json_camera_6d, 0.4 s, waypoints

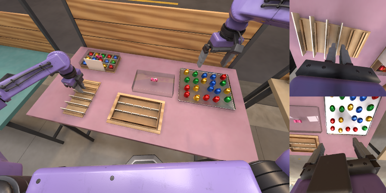R 288 -144 512, 0 53 85, 100 -3 2, 94. L -365 -43 686, 0 53 85, 22 -83 52, 17. Base. Head -2 58. Camera 1462, 0 -53 -85
{"right": {"position": [0.288, -0.144, 0.512], "rotation": [-0.034, -0.847, 0.530, 0.999, -0.029, 0.019], "gripper": 0.094}, "left": {"position": [-0.365, -0.043, 0.686], "rotation": [-0.975, -0.187, 0.116, 0.220, -0.828, 0.516], "gripper": 0.017}, "base": [0.000, 0.000, 0.000], "head": [-0.035, 1.011]}

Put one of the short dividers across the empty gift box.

{"right": {"position": [0.288, -0.144, 0.512], "rotation": [-0.035, -0.847, 0.530, 0.999, -0.029, 0.018], "gripper": 0.094}, "left": {"position": [-0.364, -0.031, 0.706], "rotation": [-0.975, -0.187, 0.117, 0.220, -0.828, 0.516], "gripper": 0.017}, "base": [0.000, 0.000, 0.000], "head": [-0.034, 1.010]}
